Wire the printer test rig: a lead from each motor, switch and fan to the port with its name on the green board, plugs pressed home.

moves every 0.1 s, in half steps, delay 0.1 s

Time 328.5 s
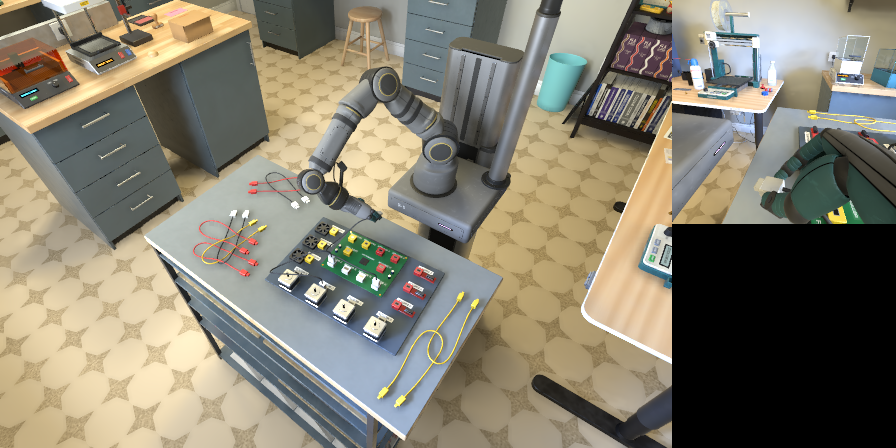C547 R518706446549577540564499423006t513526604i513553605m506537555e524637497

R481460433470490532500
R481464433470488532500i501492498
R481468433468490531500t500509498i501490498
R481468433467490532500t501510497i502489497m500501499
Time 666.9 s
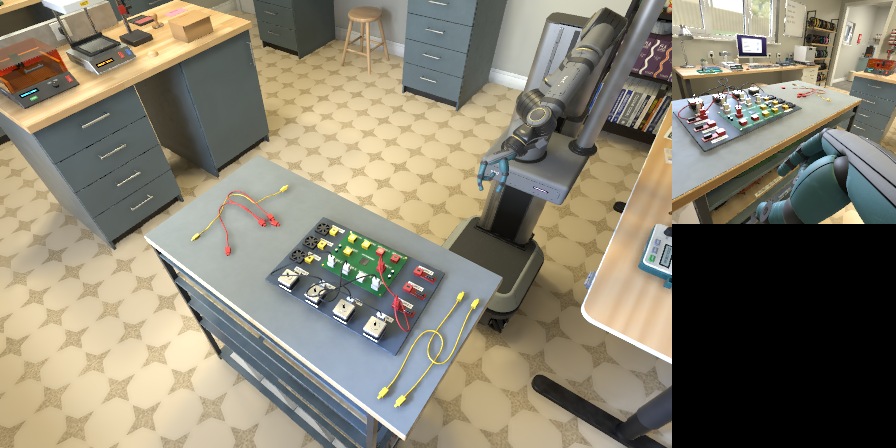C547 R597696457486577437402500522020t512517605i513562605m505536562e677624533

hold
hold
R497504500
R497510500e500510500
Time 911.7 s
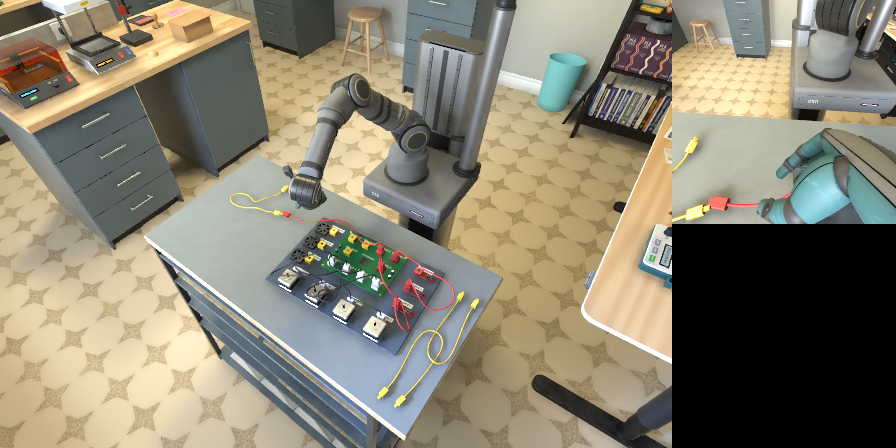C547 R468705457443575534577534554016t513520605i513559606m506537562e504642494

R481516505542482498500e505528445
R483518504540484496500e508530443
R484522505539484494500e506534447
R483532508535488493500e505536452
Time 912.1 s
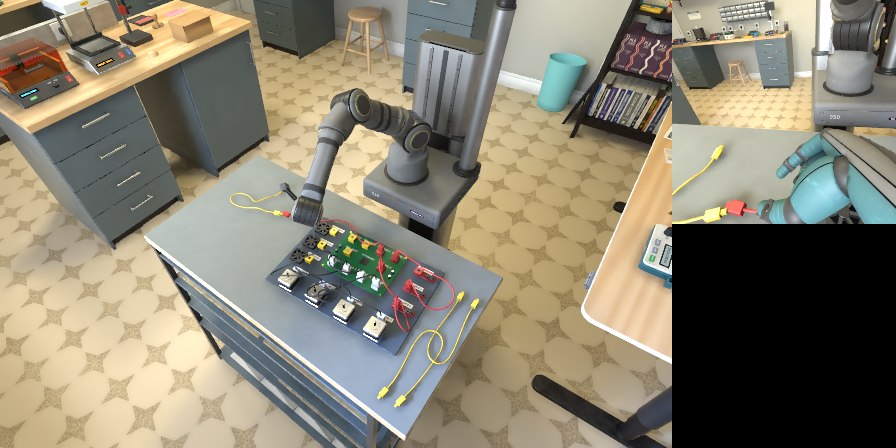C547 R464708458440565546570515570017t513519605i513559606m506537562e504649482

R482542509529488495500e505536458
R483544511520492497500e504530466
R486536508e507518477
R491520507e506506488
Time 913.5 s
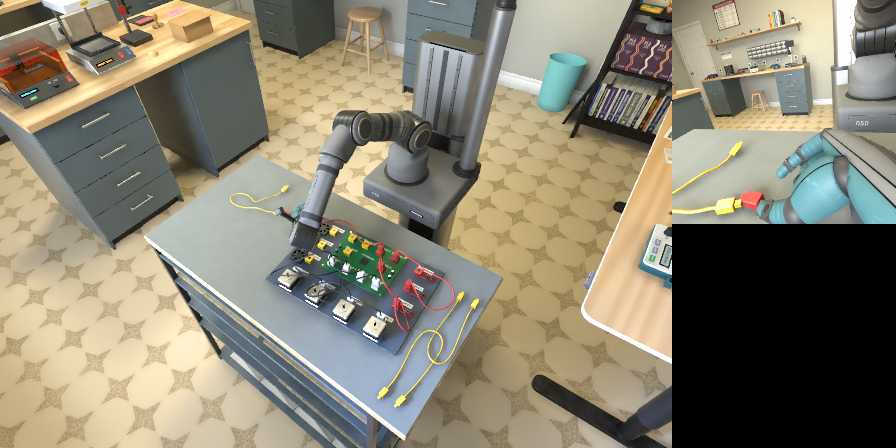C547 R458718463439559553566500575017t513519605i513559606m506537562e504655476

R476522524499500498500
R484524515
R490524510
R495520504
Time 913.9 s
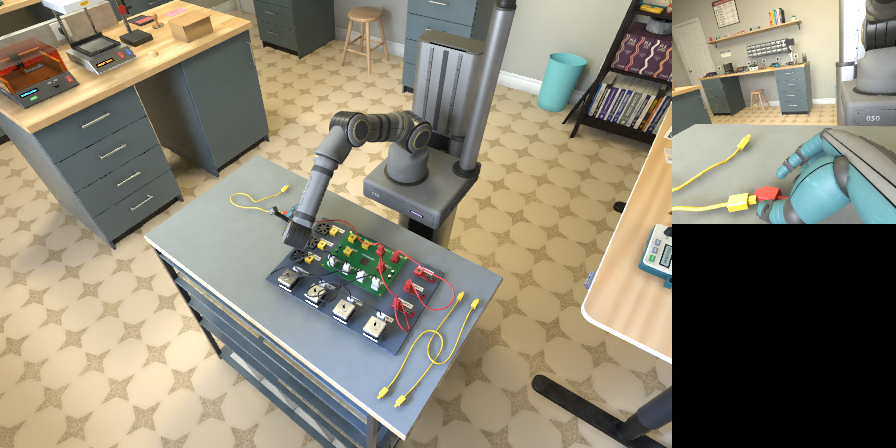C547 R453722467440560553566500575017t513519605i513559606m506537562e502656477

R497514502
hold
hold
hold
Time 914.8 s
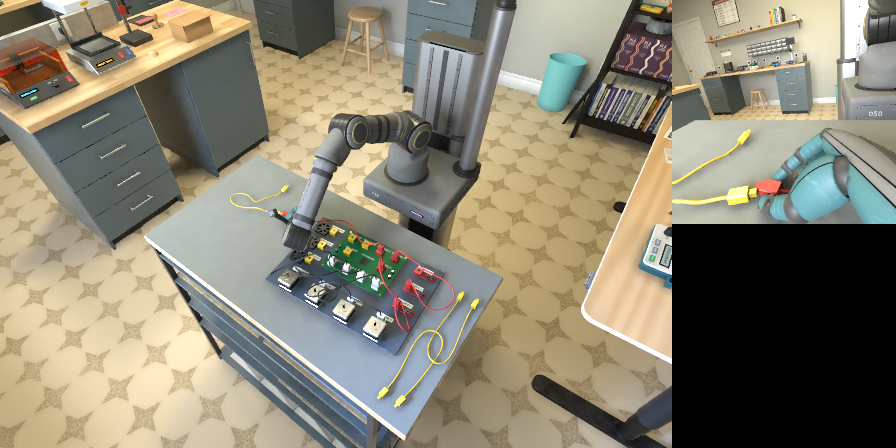C547 R453725467440560553566500575009t514524605i513554606m506537562e501658477

Ri500493500
Rt499500500i500499500
Rt500505499i501494498
Rt500511496i502490495m500500497
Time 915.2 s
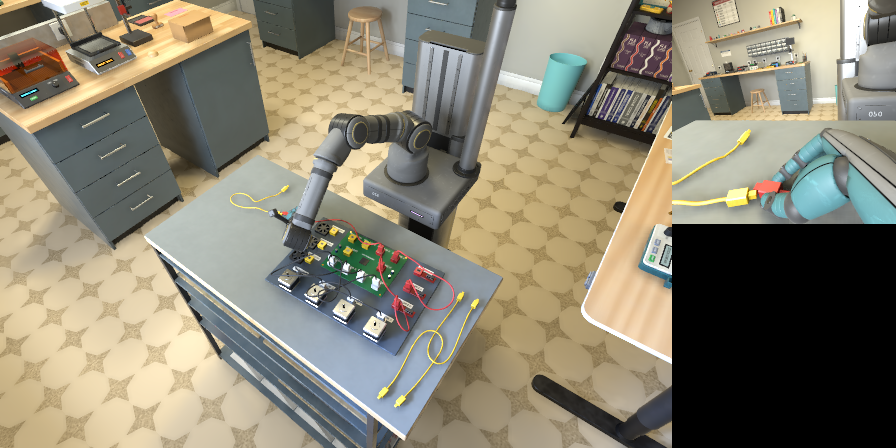C547 R453725467440560553566500575005t513526605i513550606m506537562e501658477

Rt500514495i502487494
R500496500i502488495
R500488500t499510497i501491497m500500497
R505474496t500506499i501495499
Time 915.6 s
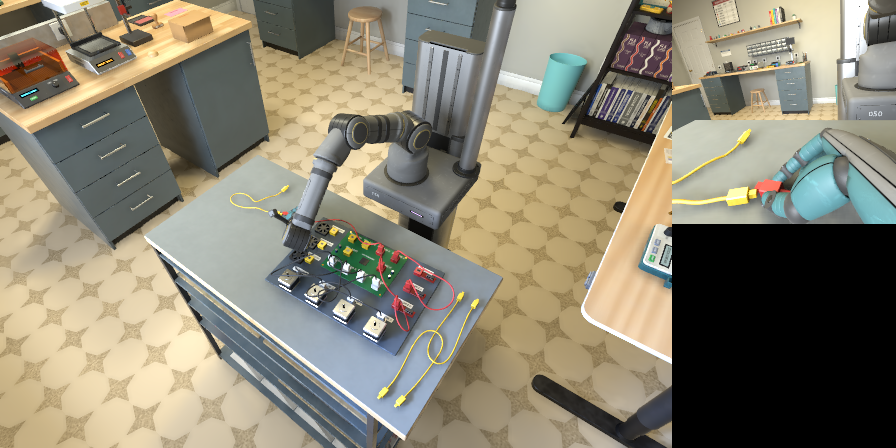C547 R453725467440560553566500575003t513527604i513549605m506537559e501658477

R512456493m500500497
R517448489
R520448489i501493498m500500498
R515462490
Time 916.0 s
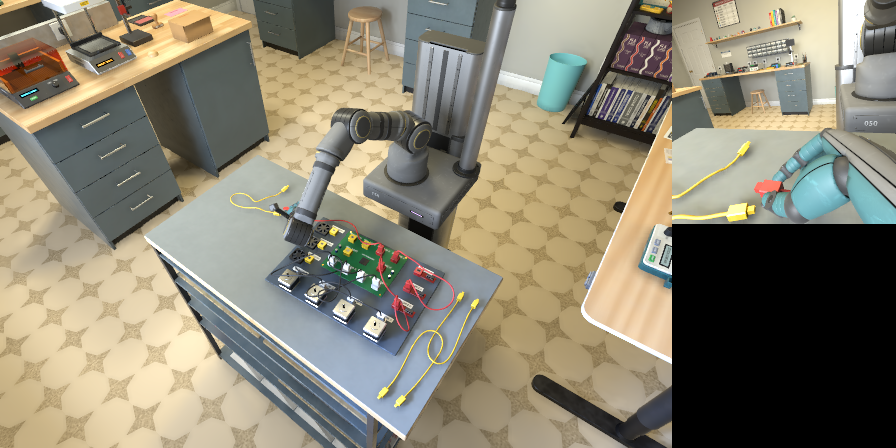C547 R456716466440560553566500575004t513527605i513550605m506537556e504653478

hold
R503492498
R500498500
hold
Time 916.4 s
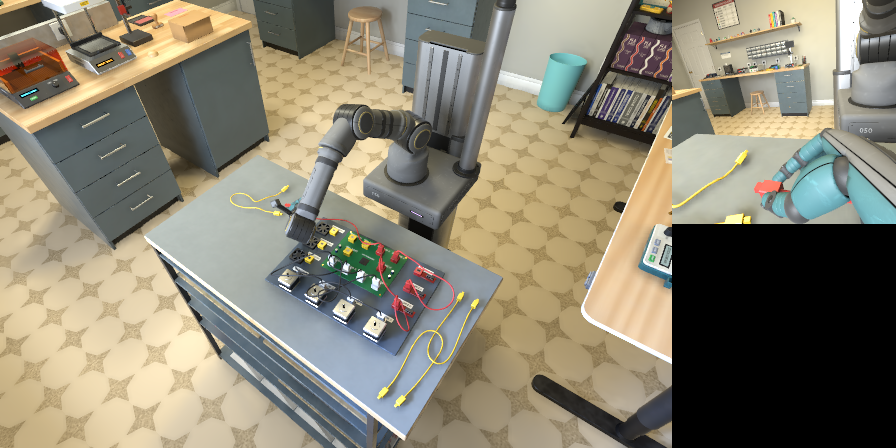C547 R457714465440560553566500575004t513527605i513549605m506537555e505652478

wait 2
R509490495494498502500
R520480489487498506500
R536464481476494509500
R547454475467492511500
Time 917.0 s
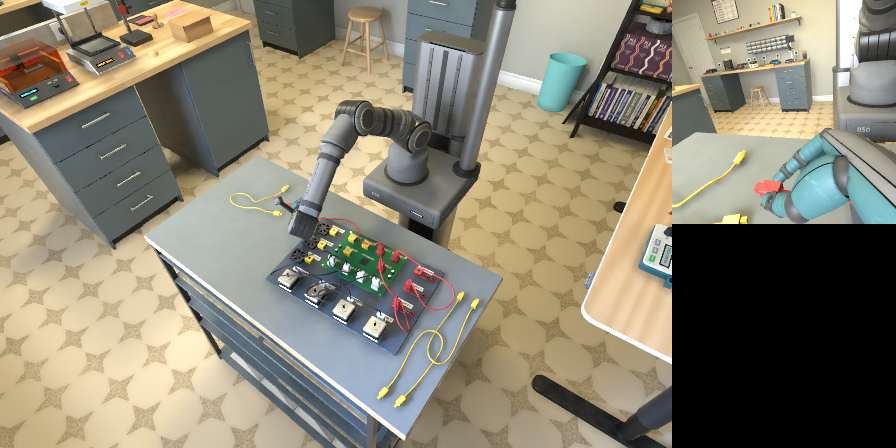C547 R459712463438561549565505576004t513527605i513549605m506537555e506649479

R556448471460492511500t501507498m500500499
R558450469458494511500
R555458469456498509500t501509497i501492497
R553466470455500508500t501510497i501490497m500500499
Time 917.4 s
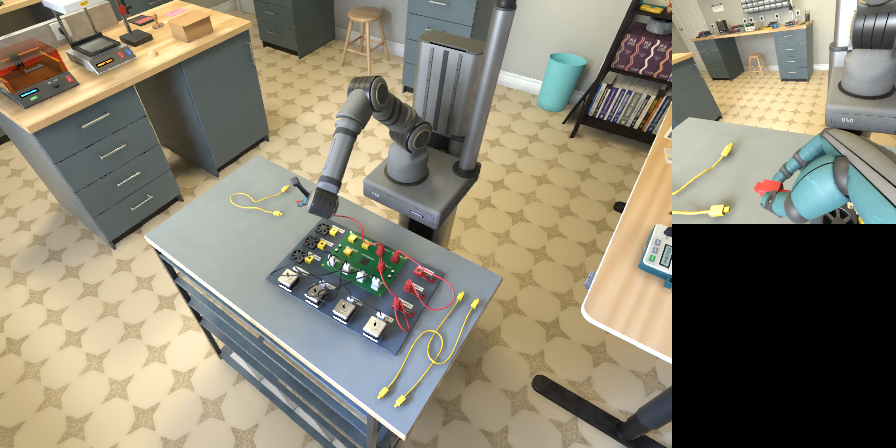C547 R468703458431566531560527575004t513527605i513549605m506537555e514637485

R552474472455500508500t502511497i502489496m500500498
R552478472457500506500t502512496i502488495
R549478471457504504500t502513496i502487495
R549478471457506501500
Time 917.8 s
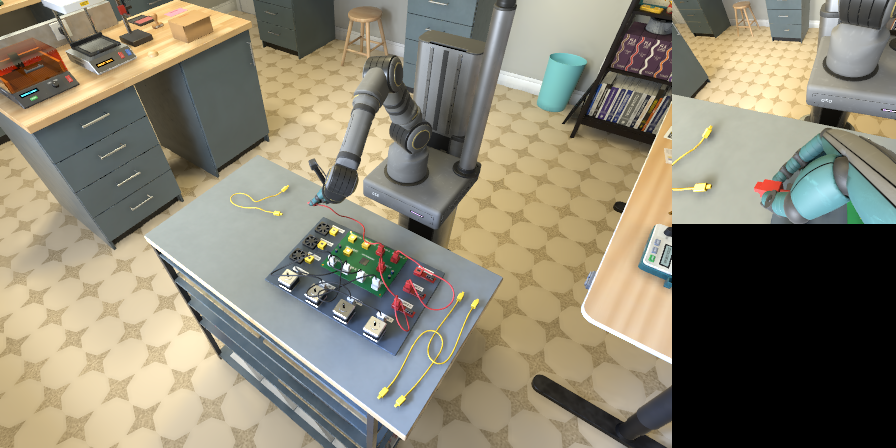C547 R479698451428568511558552563003t514527604i513549605m506537553e527626495

R549478471456506499500t501512496i502489496
R549480471456506499500t501513496i502487496
R549478471458508498500t501509497i502491497m500501500
R549478471459510497500t501510497i502489496
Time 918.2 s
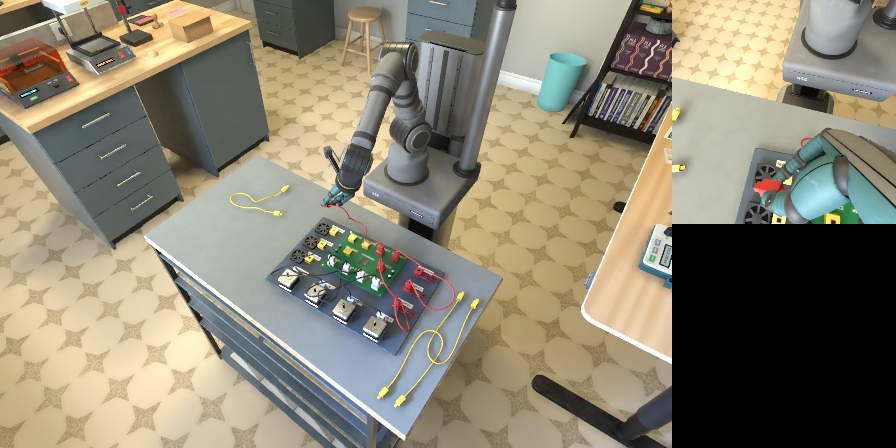C547 R487695446428569497560565547003t514527604i513549605m506537553e535623500

R550478470459510494500t501512496i502488495
R550478470458510492500t500511497i501490496
R550480470460512491500t501512496i502488496
R551480467460512488500t501514496
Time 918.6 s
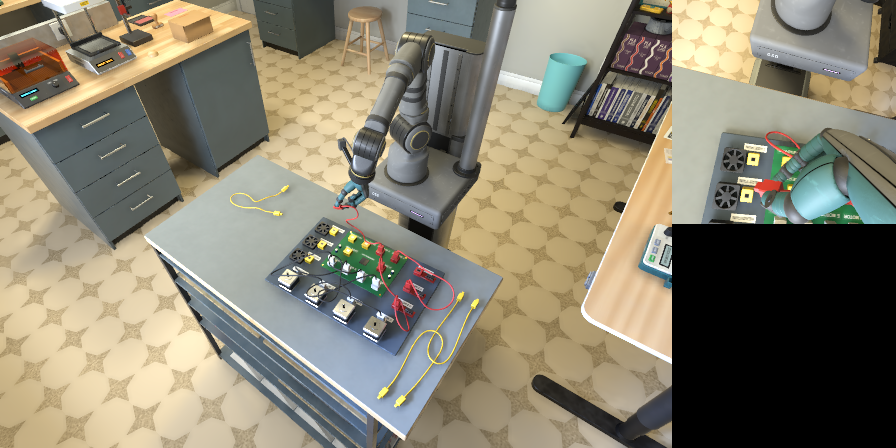C547 R496691441429569484564572525004t514527604i513549605m506538553e545620505

R551486467463514486500i502487495
R551490467463514483500t501512496i502488495
R551494467465516482500t501512496i502486495
R552496466465516482500t501513496
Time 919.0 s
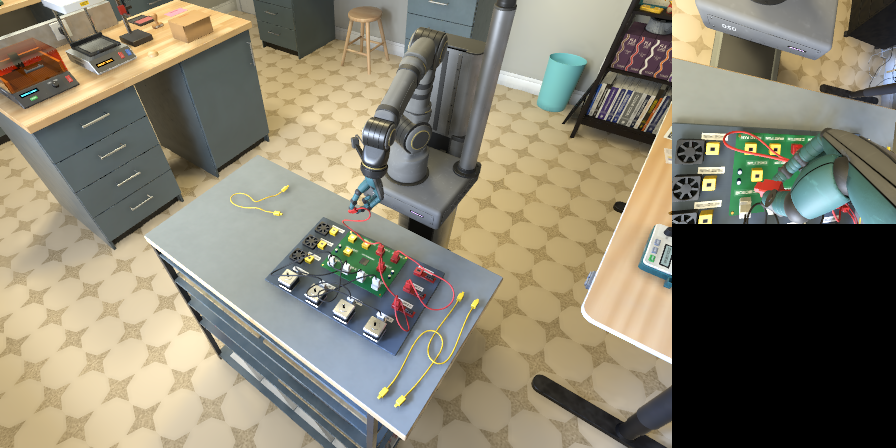C547 R506689434433570474571570503004t514528604i513549605m506538553e554620510

R554498465465516479500e532504515
R554500465467516478500e527504512
R554504465469518474500e520502509
R555506464472518471500
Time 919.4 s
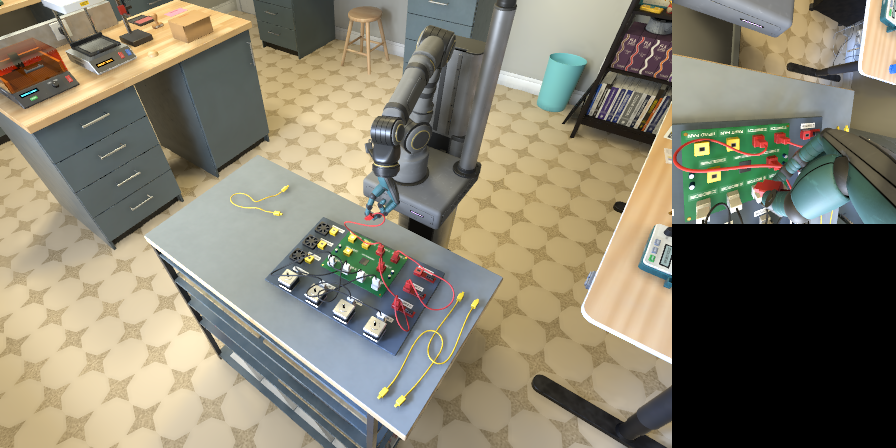C547 R516689428439571466579559481004t514527604i513549605m506538553e560620512

R555506464474518470500
R557506462475518469500
R557506462475520466500
R557510462477520465500
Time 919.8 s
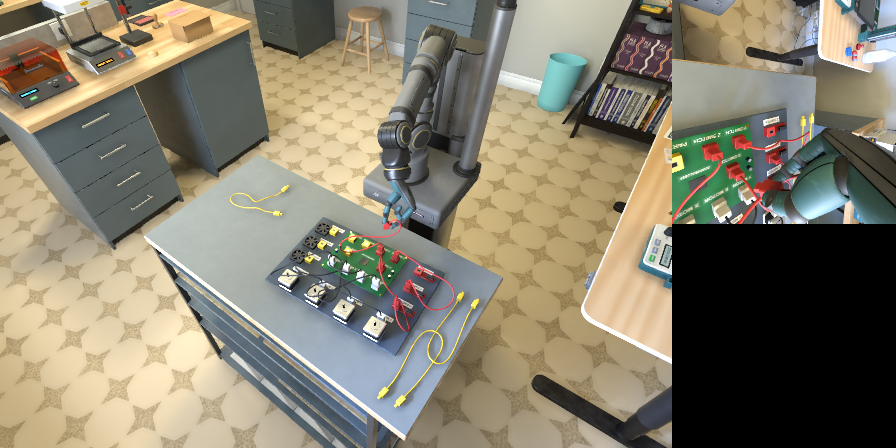C547 R526690421448576461584539463004t514527604i513549605m506538553e561620514

R557514462481520464500
R556520461483520462500
R554526462486520463500
R551534464487520464500
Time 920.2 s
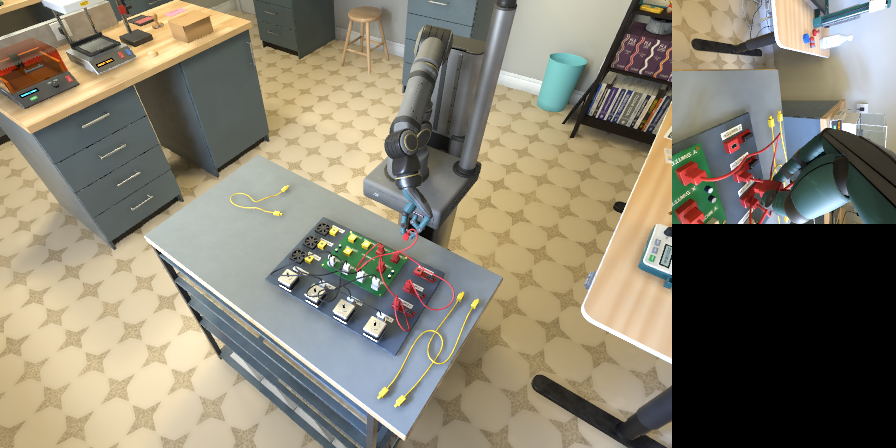C547 R537693414460581458585515449004t514527604i513549606m506538553e558620513

R542544472490514472500
R528552480492510481500
R513550490
R505540496
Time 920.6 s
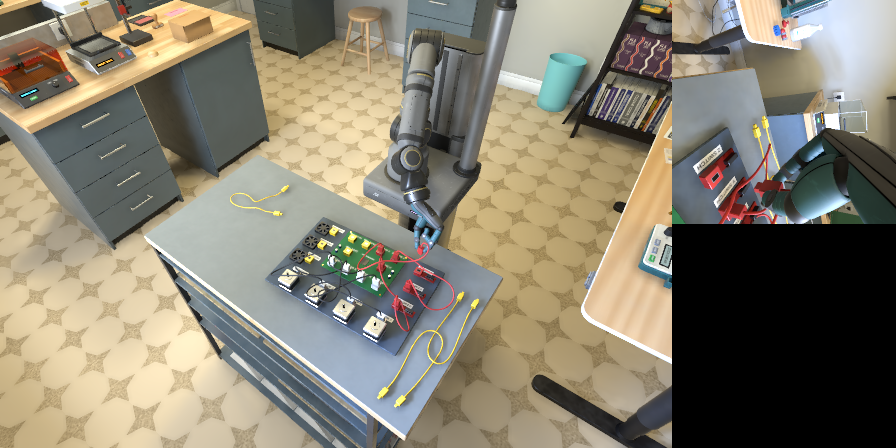C547 R545701409469585457581499441004t514527604i513549606m506538553e552620509

R500524500499500498500t500512496i502488495
Rt500508498i501492497
Rt500506498i501493498
Rm500499501
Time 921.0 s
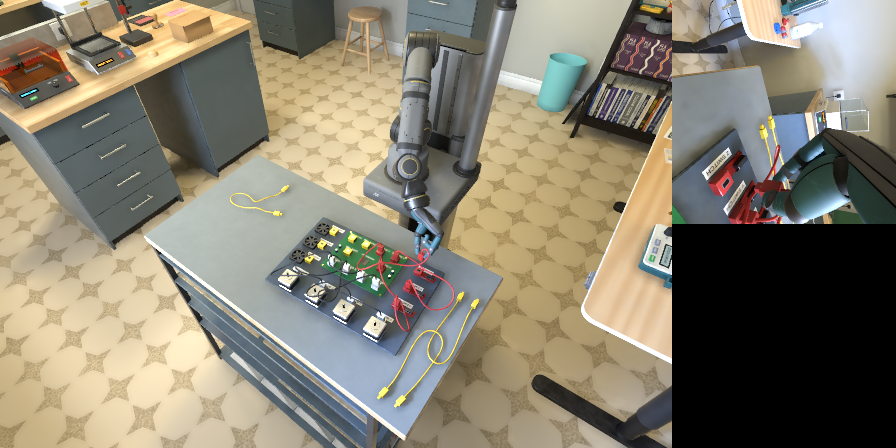C547 R545705409470585456581498441004t513527604i513549605m506538553e549620506

hold
Rt500508498i501492497
Ri501491497
Rt501509498
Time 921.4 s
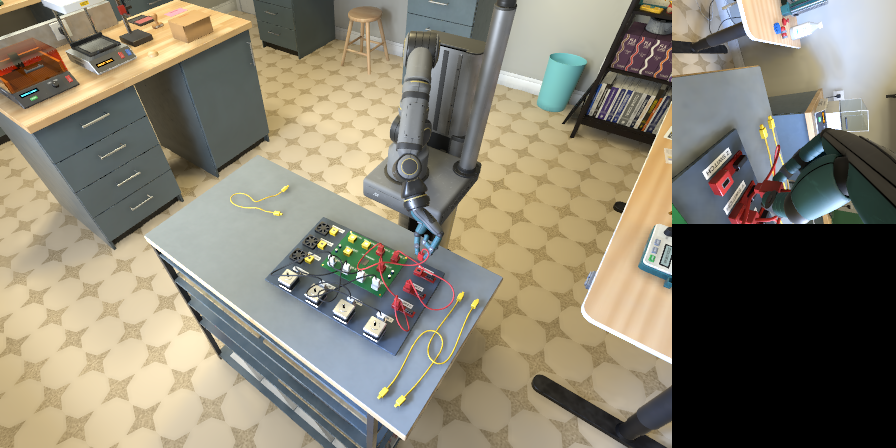C547 R545705409470585456581498441004t513527604i513549605m506537554e549620506

Re510502500
Rm500501499
Re517502496
hold
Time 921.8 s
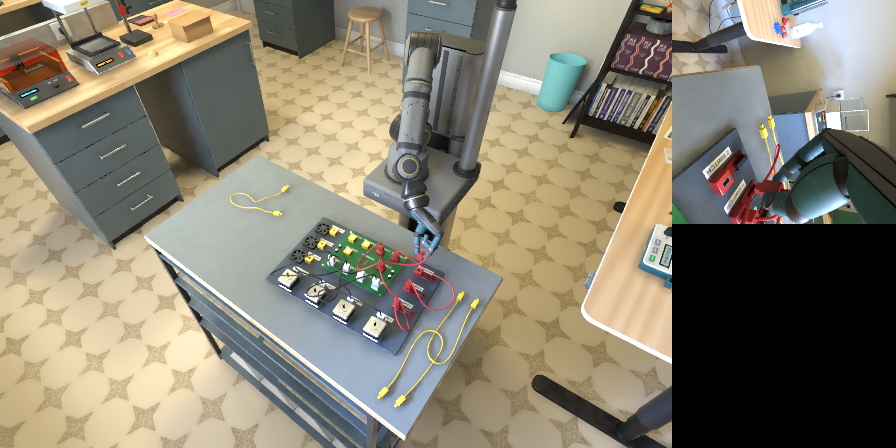C547 R545705409470585456581498441004t513527605i513549606m506538553e550620506

Re528502493
Re537504491
Re556508486
Re570512482
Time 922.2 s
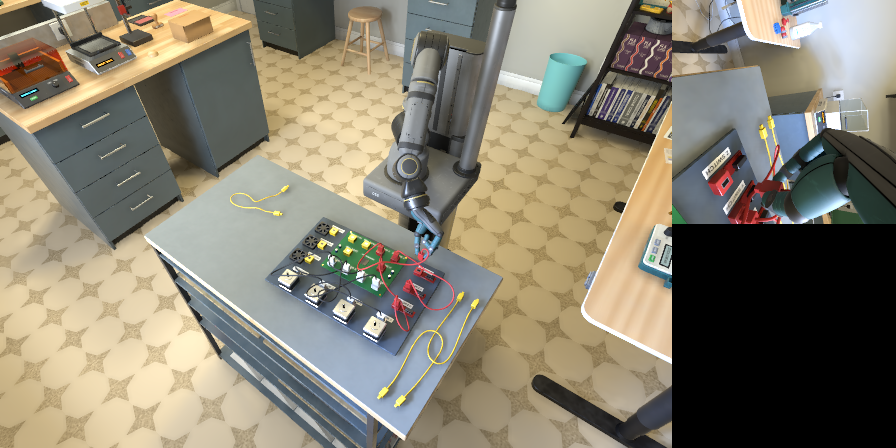C547 R545705409470585456581498441004t513527605i513549606m506538553e555620505

Re588522476
Re597532471
Re602544467
Re599552464
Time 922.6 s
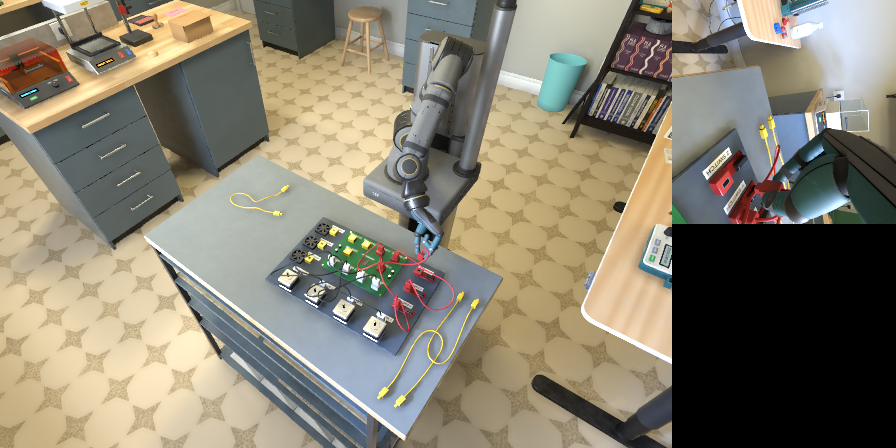C547 R545705409470585456581498441004t513527605i513549606m506538553e573626500

Re595562462
Re590570462
Re583580460
Re576586460
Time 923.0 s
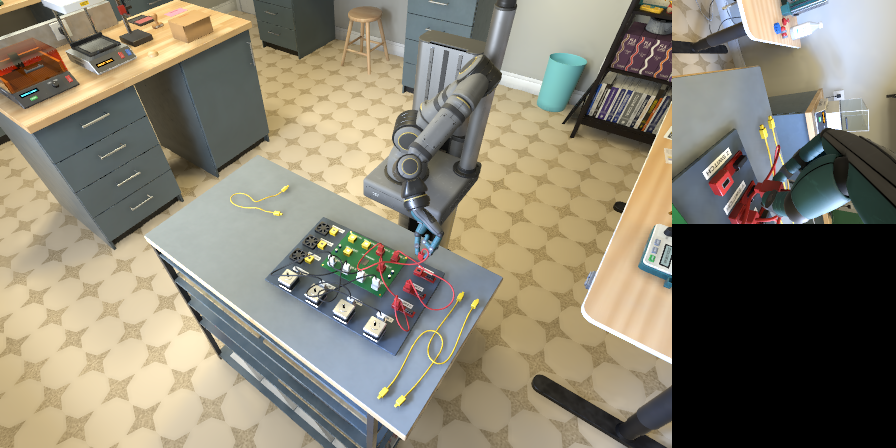C547 R545705409470585456581498441004t513527605i513549606m506538553e586634495

Re566590460
R497502500e543570468
R497508500499498498500t501510497i502490497e521538481
R497516500496498498500t501509497i502491497
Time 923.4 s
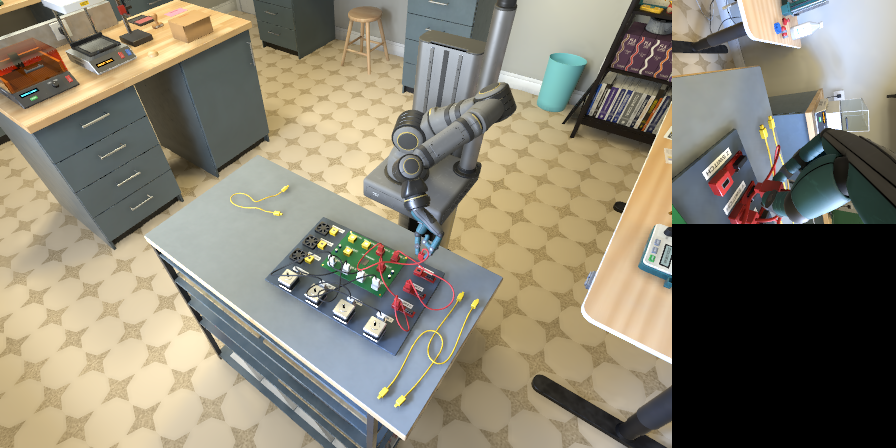C547 R545705409470585456581498441004t513527605i513549606m506538553e598649488

R497522502495498497500
R497526502493496495500i501491497
R496528501
R496528501496496495500
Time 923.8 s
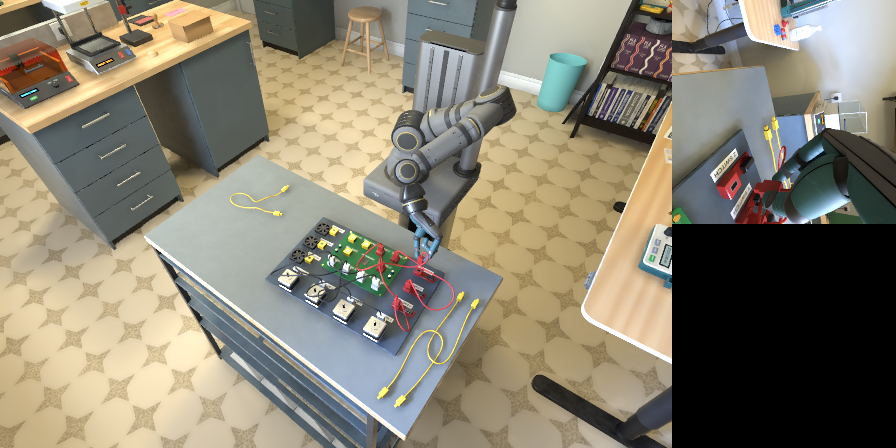C547 R545710409473584453582494443004t513527604i513549606m506538553e597650486

R497528500496498495500
R498522501
R497518500
R497512500
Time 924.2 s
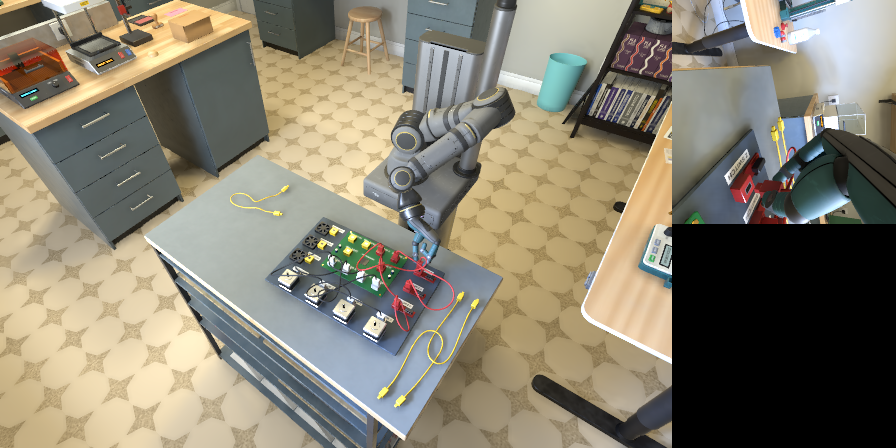C547 R545714409475584451582491444004t513527604i513549606m506538553e596650484

R497510500
R497508500
hold
hold
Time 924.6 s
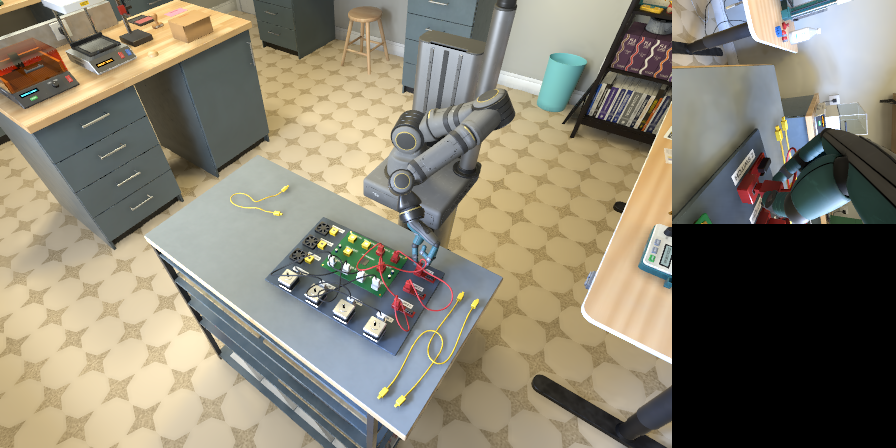C547 R545716409475583451582491443004t513527604i513549606m506538553e596651483

R498502501
hold
hold
hold
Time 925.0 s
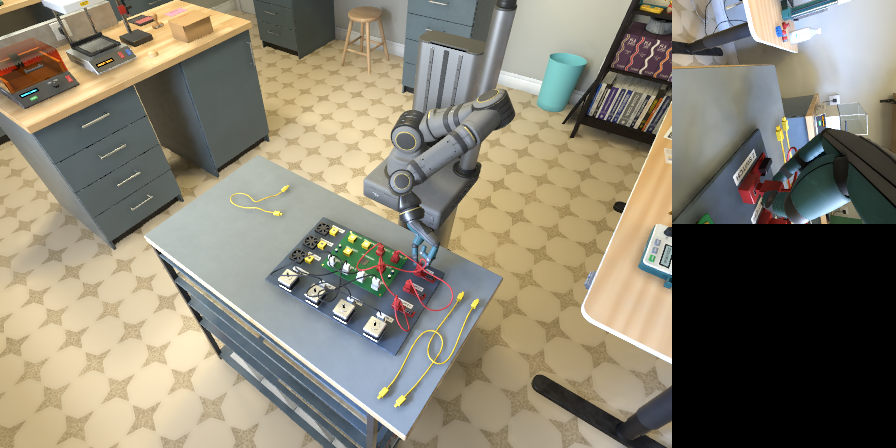C547 R545716409475583451582491443004t513527604i513549606m506538553e596651483

R496500501t502512497i502488496
Rt502514496i502486495
Rt502516495i503484494
Rt502517494i503482493
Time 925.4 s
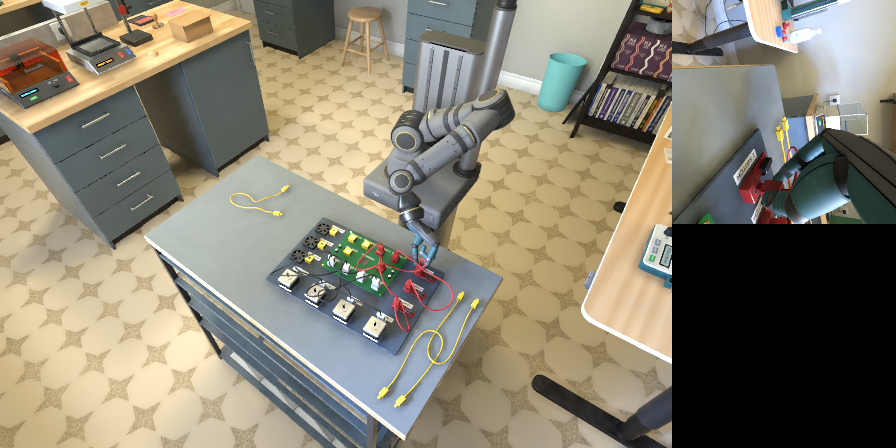C547 R545716409475583451582491444003t513528604i513550606m506538553e596651483

R497502500t502519493i504480492
hold
Rt502517494i503482493
R497502500t502519493i504481492
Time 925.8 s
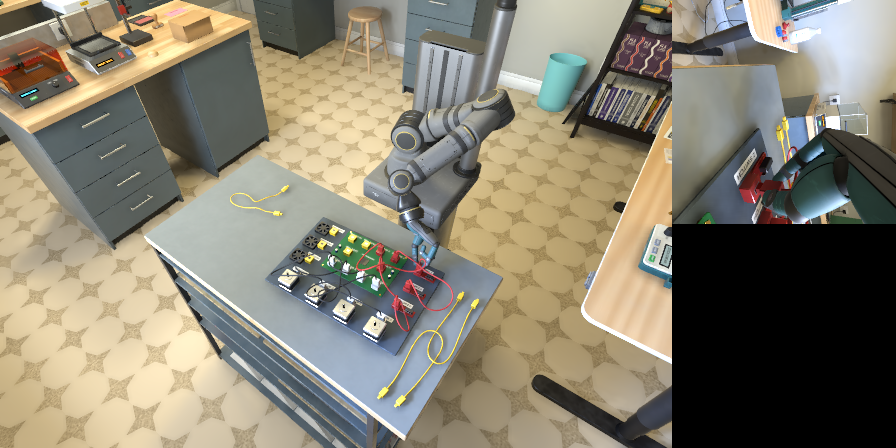C547 R545716409475583451582491443003t513528604i513549606m506538553e596651483

hold
hold
R499502498502500503500
R498500497503500508500
R498502497505500509500
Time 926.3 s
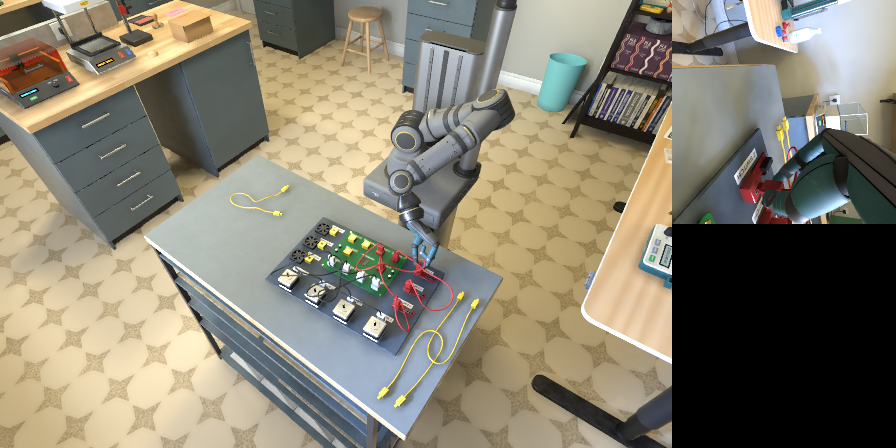C547 R545716409475583451582492443003t513528604i513549606m506538553e596651483

R498502497505500506500t502518493
R497502500504500505500
R497504500
hold
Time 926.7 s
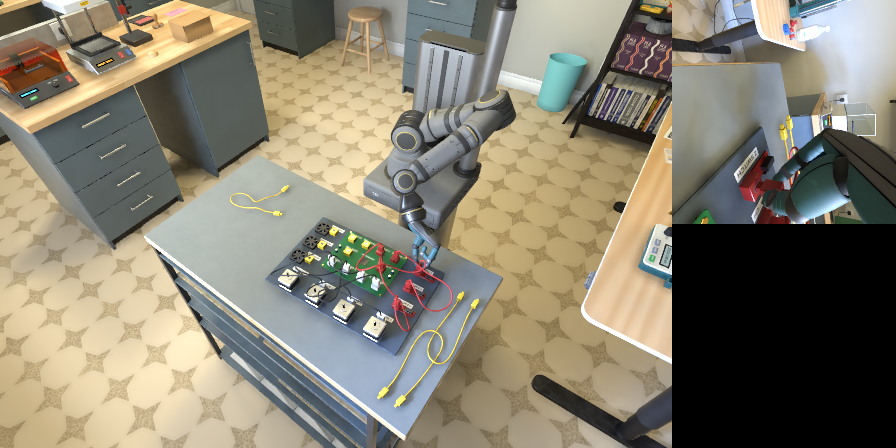C547 R545716409471584453582497443003t513528604i513549606m506538553e597652484

hold
hold
R496502498511500491500t502517494i503482492
R496500498523498484500e476494470
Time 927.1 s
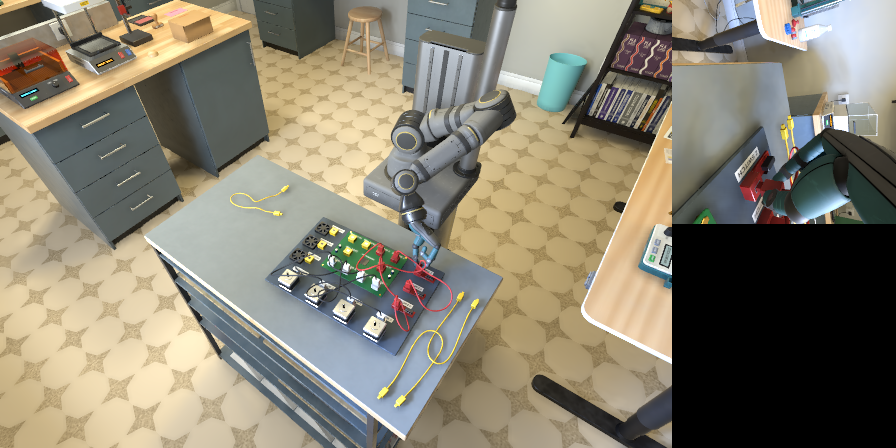C547 R545716409470584454582498443003t513528604i513549606m506538553e597652483

R493500495531498478500
R493500495533498477500
R493498495534500475500
R495500497535500477500
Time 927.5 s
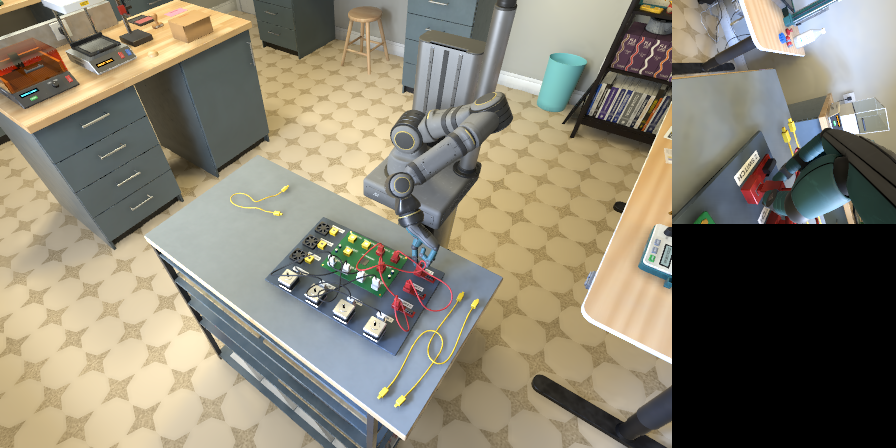C547 R545716409480592467583498444003t513528604i513549605m506538553e593650478

R495500497535500477500
R496500498531498478500
R496500498522498483500
hold
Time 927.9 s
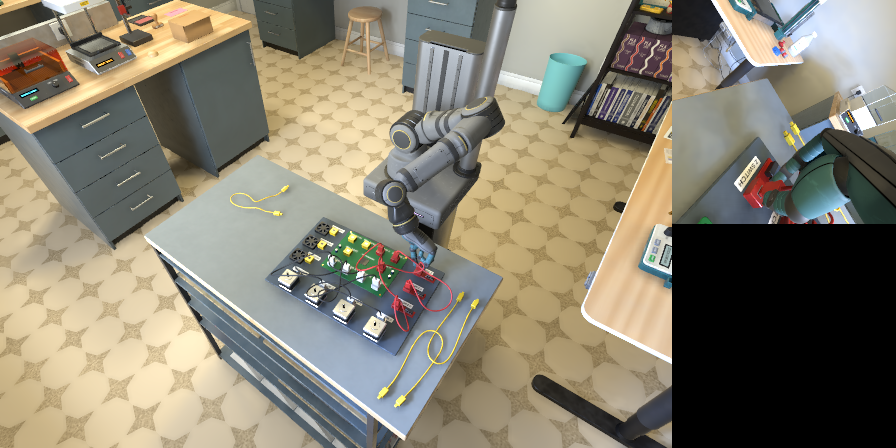C547 R544716408493599486582498443003t512528604i513549605m506538553e585649471

hold
hold
R500502503500498500500t503519493i504480492
R500502503500496500500t503521492i504478491
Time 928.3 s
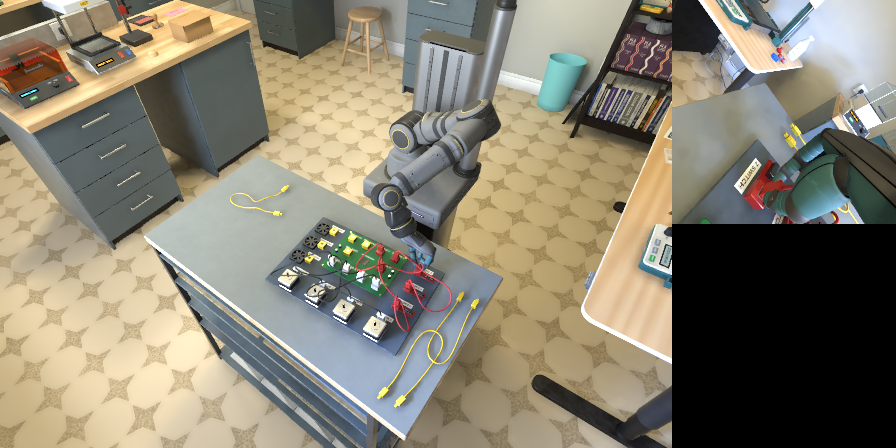C547 R544716408497600491583497444003t512528604i513549605m506538553e583649469

R500504503500492500500i504478490
R500504503500492500500
Rt503522491i504477489
R500506503
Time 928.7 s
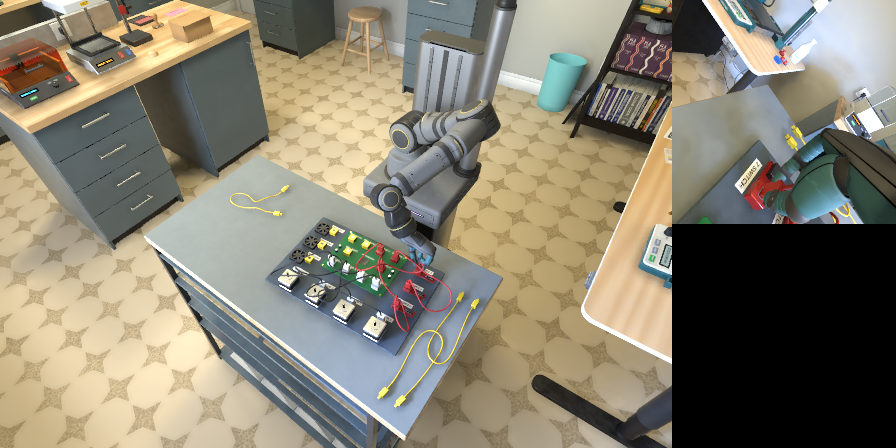C547 R544716408497599490585497447003t512528604i514549606m506538553e582650469

R500506503502498499500
hold
hold
Rt504525489i504474487
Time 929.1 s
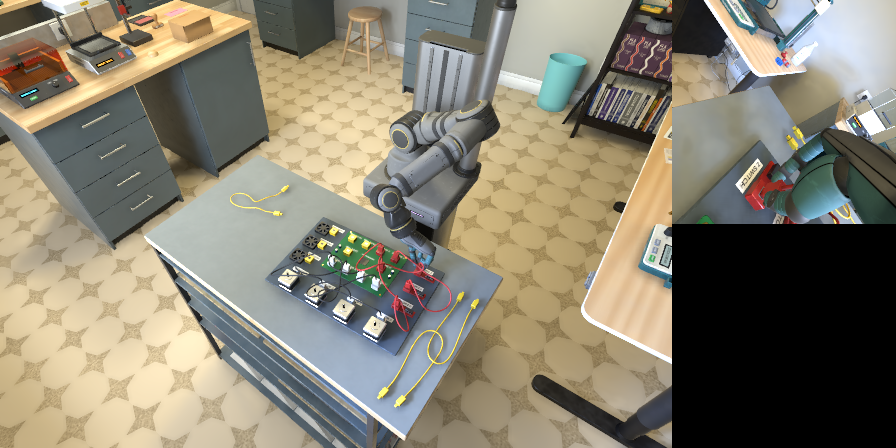C547 R544716409497600490585497448002t512529604i514549606m506538553e582650469

Rt504529486i505470483
R498506501500496497500
R498508501499492496500t505530486
R498508501499488496500
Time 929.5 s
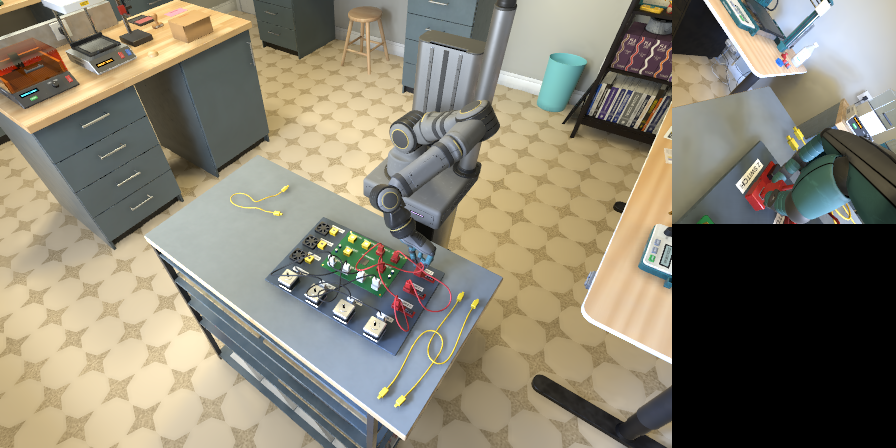C547 R544717409499600490586496449002t512529604i513549606m506538553e581650468

R498510501498488497500
R498510501499490496500
R498512501498494494500
hold
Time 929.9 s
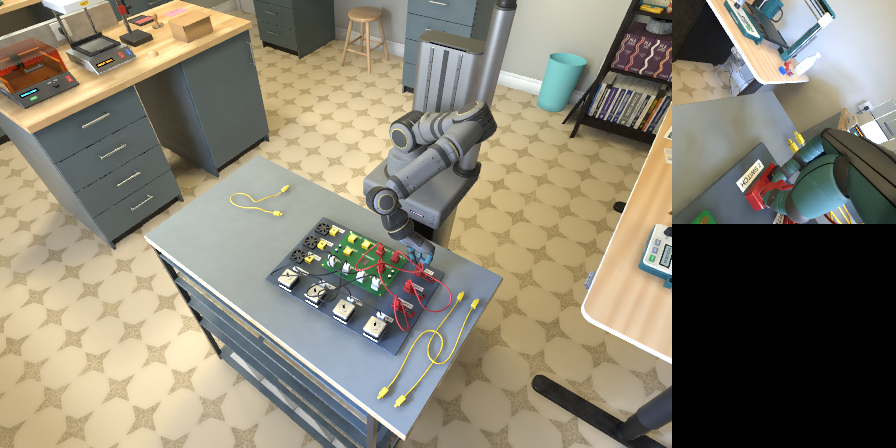C547 R544717409501599489589493454002t512529604i513549606m506538553e579650467

R501514502
hold
hold
hold
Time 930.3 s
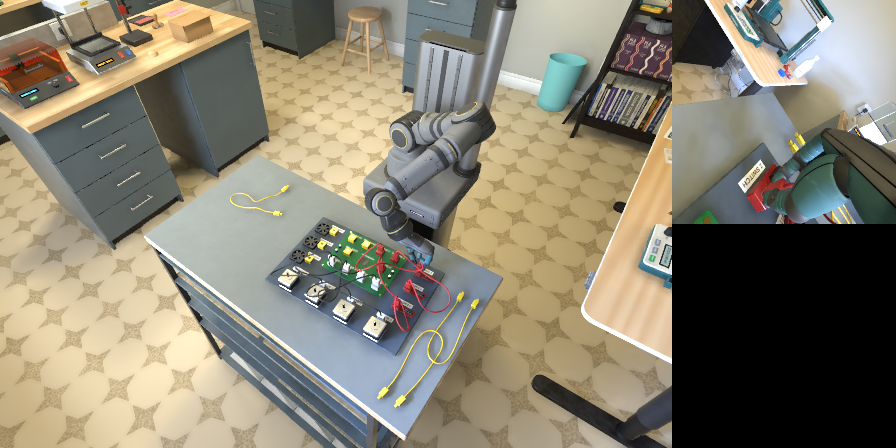C547 R545717409502599488589492455002t513529604i513549605m506538552e579650467

R499510498t504531484i506469482
R499512498500498500500t504532483i507468481
hold
R499514498
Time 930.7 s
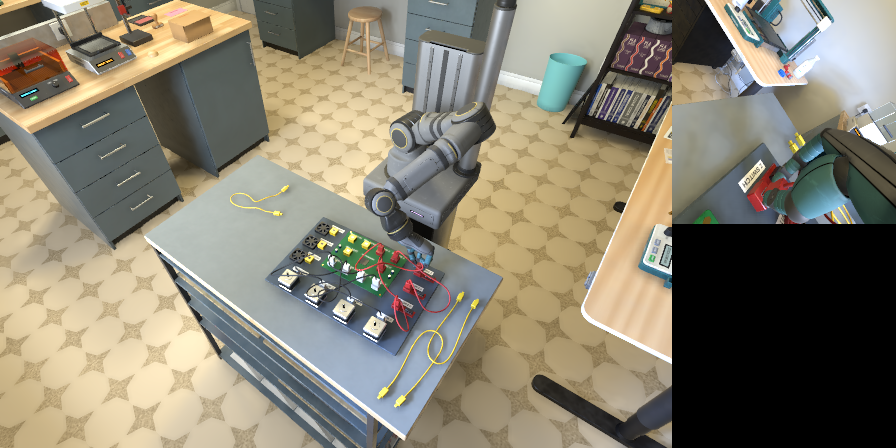C547 R544717409502599488589492455002t513529604i513549605m506538552e579650466

R499516498
R499516498502498499500
hold
hold
hold
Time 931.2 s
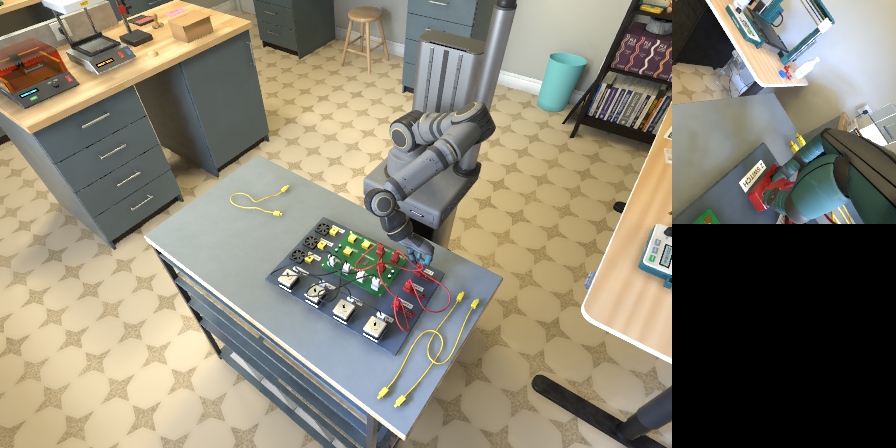C547 R544718409503599488589492456002t513529604i513549606m506538552e579650466

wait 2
R499516498499498498500t504533483i507467480
Re501512492
R499516498499496496500
hold
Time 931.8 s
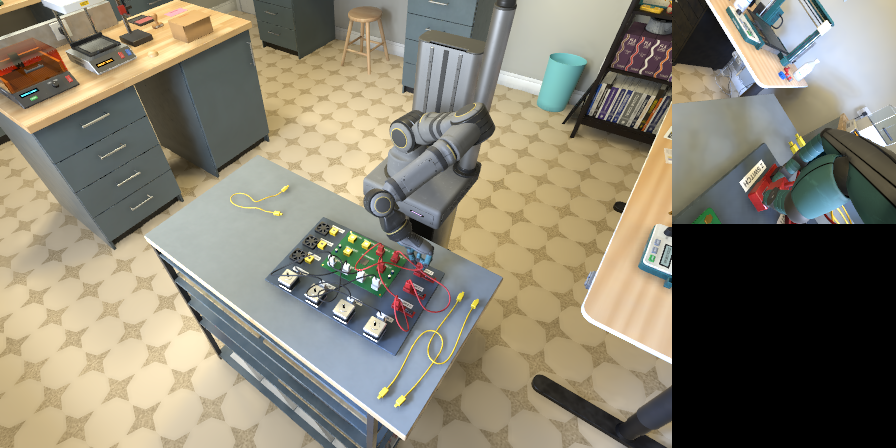C547 R544718409504599487590491456002t513529604i513549605m506538552e578650466

R500516497499498496500
hold
hold
R500514497
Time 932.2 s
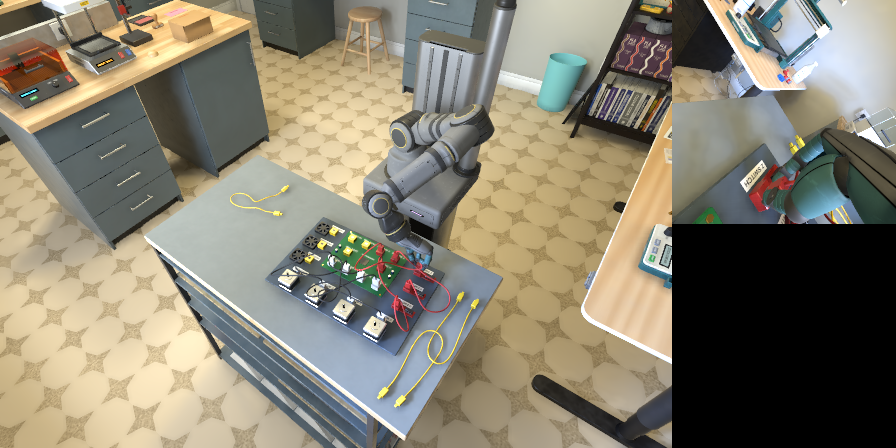C547 R544718409506599486590489457002t514529604i513549605m506538552e578651465

hold
hold
R500514497502500499500t504534482i508466479
R500514497500502497500
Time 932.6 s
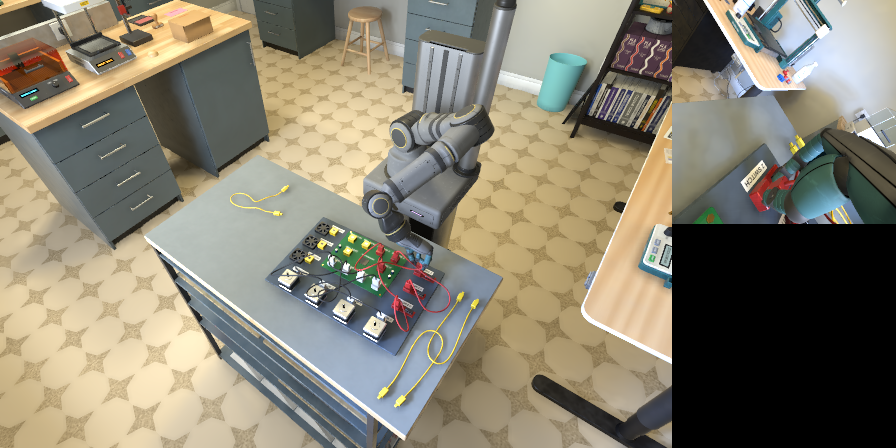C547 R544718409506599486590489457002t514529604i513549605m506538552e578651465

hold
R500514497499504496500
hold
R500514497499502496500
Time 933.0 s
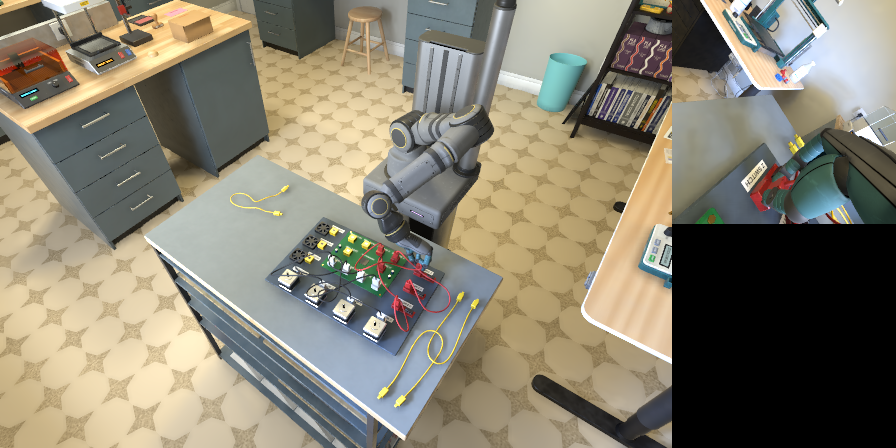C547 R544719409507599486589487456002t514529604i513548605m506538552e578651465

hold
hold
hold
R502512496502504503500
